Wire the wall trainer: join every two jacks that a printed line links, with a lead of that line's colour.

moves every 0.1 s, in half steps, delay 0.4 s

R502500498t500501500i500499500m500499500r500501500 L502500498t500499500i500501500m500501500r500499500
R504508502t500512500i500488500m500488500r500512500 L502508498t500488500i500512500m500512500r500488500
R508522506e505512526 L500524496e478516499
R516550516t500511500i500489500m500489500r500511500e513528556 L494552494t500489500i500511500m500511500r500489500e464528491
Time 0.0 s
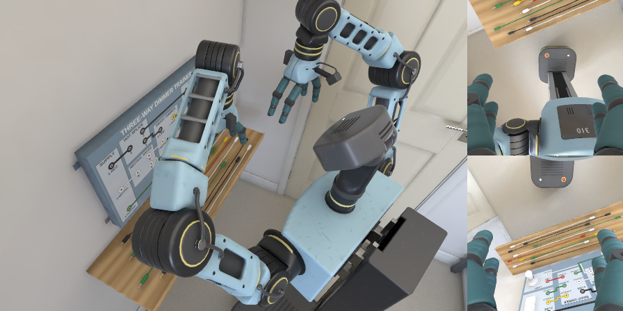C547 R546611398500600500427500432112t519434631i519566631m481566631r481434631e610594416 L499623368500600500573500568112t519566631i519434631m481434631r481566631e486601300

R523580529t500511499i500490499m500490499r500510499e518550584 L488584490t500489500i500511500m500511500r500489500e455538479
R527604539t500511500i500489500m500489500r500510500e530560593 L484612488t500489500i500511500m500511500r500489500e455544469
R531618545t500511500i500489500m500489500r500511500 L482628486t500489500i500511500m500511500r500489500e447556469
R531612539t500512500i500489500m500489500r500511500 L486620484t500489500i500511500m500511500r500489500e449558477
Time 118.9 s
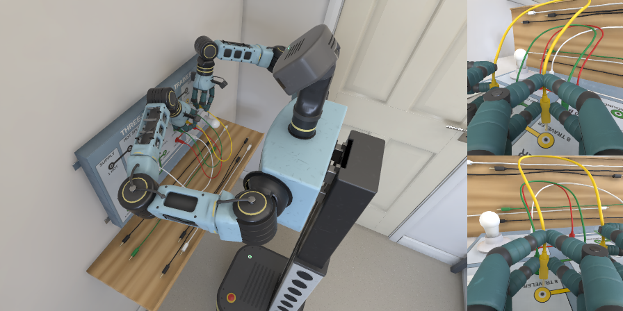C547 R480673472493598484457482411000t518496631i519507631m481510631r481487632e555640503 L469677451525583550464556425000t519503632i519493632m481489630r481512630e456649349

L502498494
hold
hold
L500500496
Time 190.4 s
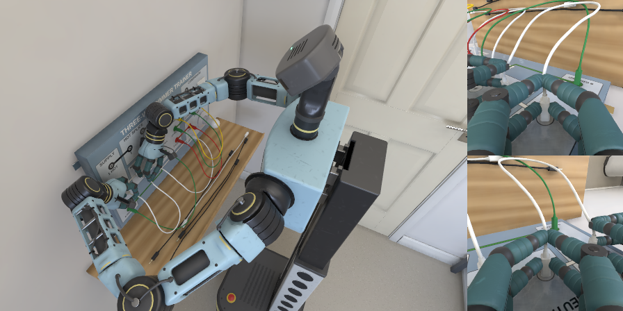C547 R438696403474590464459456420000t519498631i519507632m481511631r481490631e512645470 L428696383520581556465559427000t519501631i519492632m481489630r481511630e466661296

hold
hold
L506498500
hold
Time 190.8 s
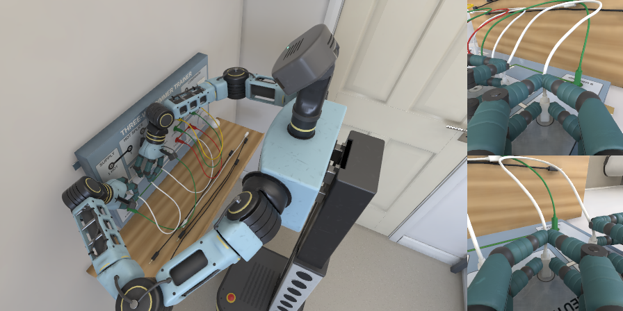C547 R438696403474589464459456420000t519498631i519507632m481511631r481490631e512645471 L428696383520581556465559427000t519501631i519492632m481489630r481510630e467661295

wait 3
Rt500523484i500463472m500465476r500534476 Lt500477484i500537472m500534477r500466477
Rt500507494i500481488m500481490r500518490 Lt500493494i500519488m500518490r500482490
Rt500490500i500504498m500500499r500498499 Lt500511500i500497498m500499499r500501499
Rt500485500i500511499m500506500r500492500 Lt500516501i500489500m500493501r500507501
Rt500485501m500507500r500491500 Lt500516501m500492501r500508501
Rt500490501i500509501m500507500r500492501 Lt500510501m500493501r500507501
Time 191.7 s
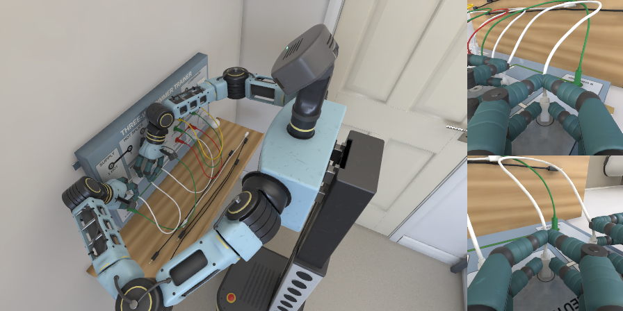C547 R438696403474589464459456420000t519498631i519507632m481511631r481490631e513645471 L428696383520581556465559427000t519502631i519492632m481489630r481511630e467661294

Rt500497501m500503501r500497501 Lt500502500i500496500m500497500r500503500
hold
Rt500501500m500499500r500501500 Lm500501500r500499500
hold
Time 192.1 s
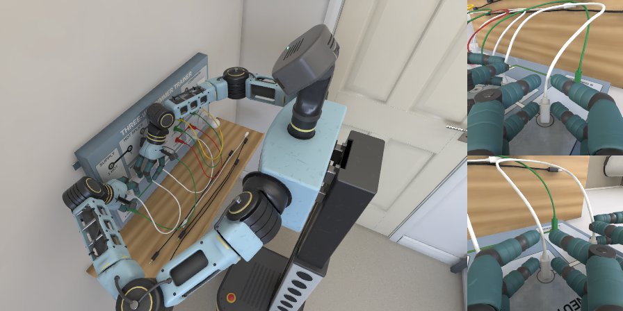C547 R438696403474590464459456420013t519484631i519514630m481516631r481484631e513645471 L428696383520581556465559427014t519516631i519486631m481484631r481516631e467661294

hold
R504496502r500501500 L506496498
R510484504 L506486490
R518468510 L505472478
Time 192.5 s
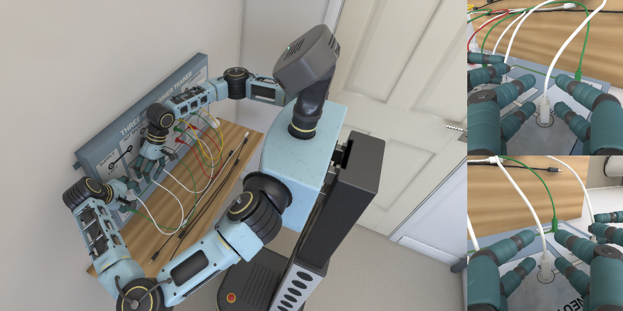C547 R438696403474590464459456420020t519481631i519518631m481519631r481481631e513645471 L428696383520581556465559427020t519518631i519482631m481481631r481519631e467661295

R531458521500504498500 L509462476498496500500
R547456533500510496500 L516462482494488498500
R567456550502520494500 L530462495492480496500
R584452564502526490500 L540464505488472494500
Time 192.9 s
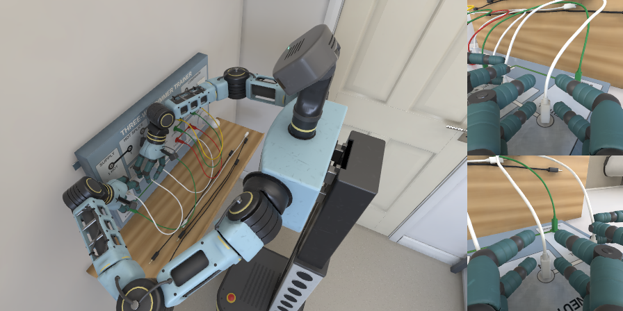C547 R439695403474590464459456420020t519482631i519518631m481518631r481482631e513644472 L428695382520581556465559427020t519518631i519482631m481482631r481518631e468660293

R596448576502532488500e566464578 L548466515486468494500
R602444583502534488500 L551472523486466494500
R602448589502534488500 L555482531486466494500
R602450591502534486500 L559492538486466494500
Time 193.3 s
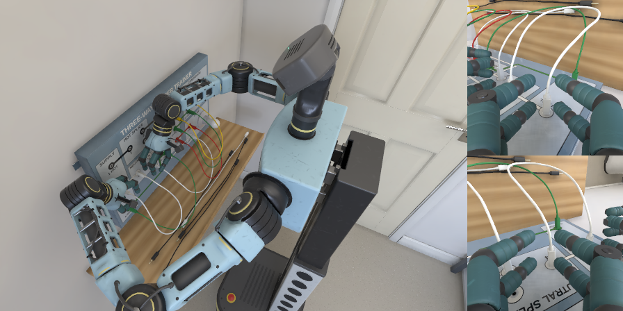C547 R446687409473590466453457423020t519482631i519518631m481518631r481482631e519641481 L431689379517582555471557423020t519518631i519482631m481482631r481518631e469657290

R600458595502534486500 L565504544484466492500
R598462599502534486500 L571514548484466492500
R595470600502536486500 L577526552484466492500
R595478604502536486500e615488541 L583538554486466492500
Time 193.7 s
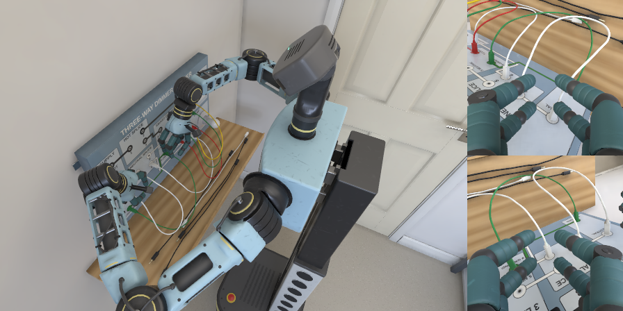C547 R462679422473592472437461433020t519482631i519518631m481518631r481482631e533635494 L439685383509586550489551415020t519518631i519482631m481482631r481518631e468656290

R593490608502536486500e621492533 L589548554486464494500
R589500610502536486500 L593556552486466494500
R585514612502536486500 L595566548486466494500
R581526614504536486500 L595574542486468494500
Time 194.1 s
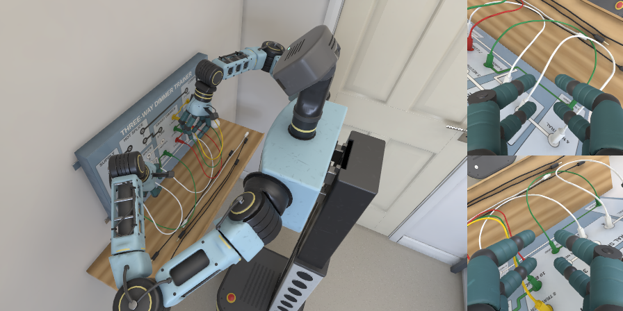C547 R478673439474594478422466447020t519482631i519518631m481518631r481482631e551633502 L450688391504590543508543410020t519518631i519482631m481482631r481518631e465659296

R575540612504536484500 L591582534488468494500
R571552610504534486500 L587588526488468494500
R567564606502534486500 L582590516488470494500
R561574602502534488500 L574590508488470494500
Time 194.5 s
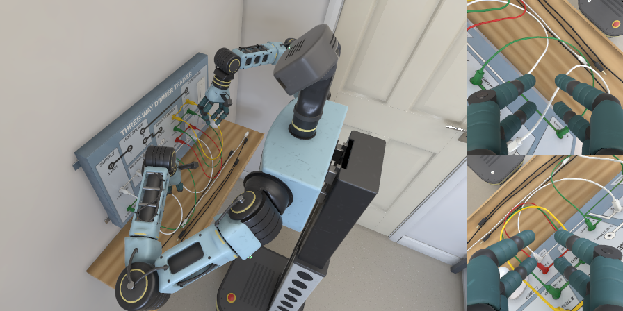C547 R493673457476596484411472464020t519482631i519518631m481518631r481482631e572634506 L465698399499593536528535411020t519518631i519482631m481482631r481518631e463667307

R558584595504534488500 L562588500488472494500
R552592589504534488500 L550586491488472494500
R548598585504532488500 L536582485488472494500
R546604579504532488500 L525578479490472494500
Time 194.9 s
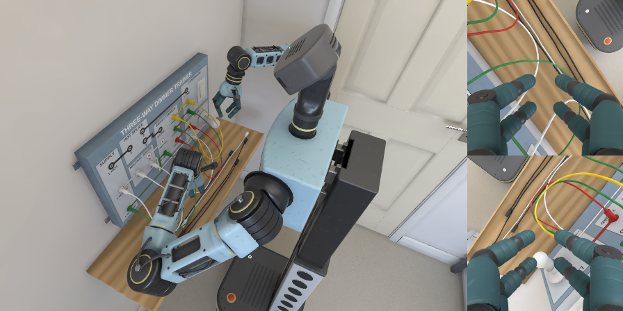C547 R504682476481598489404480483020t519482631i519518631m481518631r481482631e589636503 L479713404497596529545527415020t519518631i519482631m481482631r481518631e466676315

R544610575504530488500 L511572476490472496500e518518492
R542614569504530488500 L497566474488472496500
R538616567504530490500 L483560476488472494500
R536618563504530490500 L469554477486470494500
